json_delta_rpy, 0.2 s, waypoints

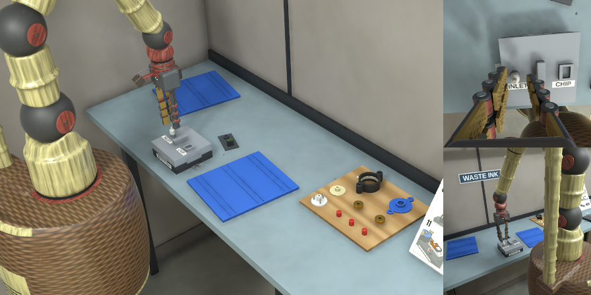R 442 58 109, 2 1 -100, -24 -97 -1, 28. Base. Camera -620 -1279 1171, 56 60 -57, 68 -73 -9

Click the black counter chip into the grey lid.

{"arm": {"position": {"x": 28.7, "y": -31.0, "z": 8.0}, "rotation": {"roll": 0.1, "pitch": 0.2, "yaw": -4.4}}, "base": {"forward": 0.0, "left": 0.1, "turn_left": 0.0}}
